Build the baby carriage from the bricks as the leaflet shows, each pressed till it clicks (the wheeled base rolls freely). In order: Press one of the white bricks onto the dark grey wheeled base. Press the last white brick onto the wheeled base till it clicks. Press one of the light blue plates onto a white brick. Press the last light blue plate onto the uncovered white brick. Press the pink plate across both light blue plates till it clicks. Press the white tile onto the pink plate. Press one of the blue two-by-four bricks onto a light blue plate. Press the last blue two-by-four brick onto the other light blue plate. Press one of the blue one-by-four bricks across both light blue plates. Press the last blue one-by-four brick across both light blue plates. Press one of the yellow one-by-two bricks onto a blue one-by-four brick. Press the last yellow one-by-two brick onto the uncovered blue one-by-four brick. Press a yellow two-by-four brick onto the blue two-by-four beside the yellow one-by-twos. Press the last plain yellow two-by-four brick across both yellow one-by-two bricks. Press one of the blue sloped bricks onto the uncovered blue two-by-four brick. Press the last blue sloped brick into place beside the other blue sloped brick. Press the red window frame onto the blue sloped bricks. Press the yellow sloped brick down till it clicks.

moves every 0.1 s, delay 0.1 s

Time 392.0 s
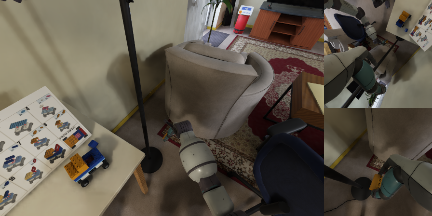C549 R511716378453588492544531584037t521518653i521596654m509556578e562654250 L423507344494544590434431529053t522492653i521392654m509446593e360460205 E494549

R500486498e494475498 L500485500e505471499
R501490498e495479498 L499490501e505475500
R501495498e494487497 L499495501499500500500e505482501
R500500497499500500500e495495497 L500499501e504491501
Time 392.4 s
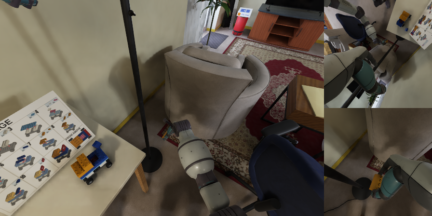C549 R511721383453588492544531584037t521518653i521596654m509556578e559654254 L422512349494544590434431529053t522492653i521392654m509446593e361458209 E494549

R499500498e496499498 L500500501e502497501
hold
hold
hold
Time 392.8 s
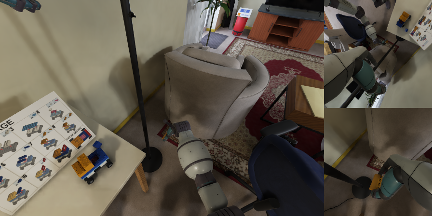C549 R510723382453588491544532584037t521518653i521596654m509556578e557654253 L422513349494545589434431530053t522492653i521392654m509446593e362457210 E494549

hold
R501491500501498499500e513500501
R502482498501496499500e527499503
R502471495502494499500e540496505
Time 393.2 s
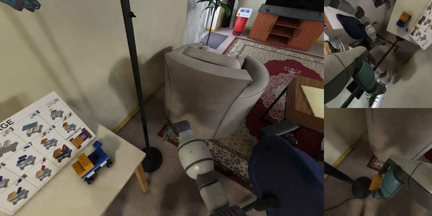C549 R511720381454588491543531585037t521518653i521596654m509556578e559654253 L422513349494544589434431530053t522492653i521392654m509446593e362457210 E494549

R502462493502492499500e546493507
R502454491502491498500e541492505
R502450489502489498500e531494503
R499448488503488498500e524494502
